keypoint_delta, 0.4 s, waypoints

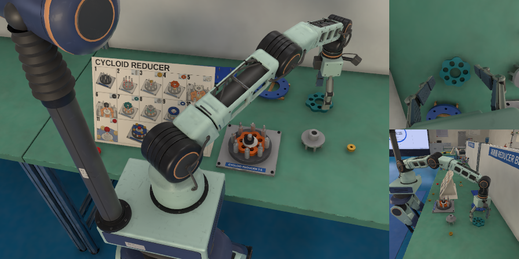R 383 982 1038, 0 100 0, -4 0 -100, 112. Base. Camera 1024, -6 74 67, 100 8 0

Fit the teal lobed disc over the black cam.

R498522498500499500501500500 B500500500
